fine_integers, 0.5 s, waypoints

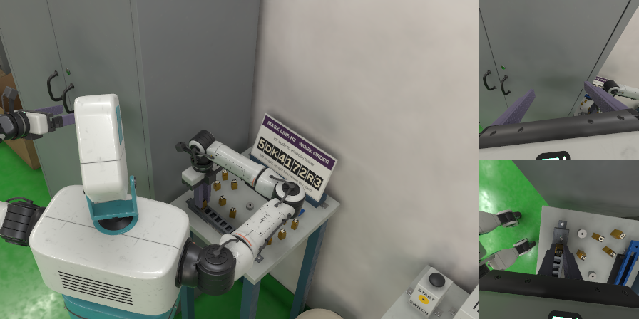R 457 -90 58, 0 0 -100, 86 -50 0, 19. L 392 257 404, 85 -38 -37, -26 -90 34, 128. Base. Camera -614 -406 1405, 68 13 -72, 24 -97 5
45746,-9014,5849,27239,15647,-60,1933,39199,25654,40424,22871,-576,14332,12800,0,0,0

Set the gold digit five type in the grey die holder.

45831,-8964,4335,27236,15646,-58,21,39197,25648,40423,22870,-576,14331,12800,-23,-1,1
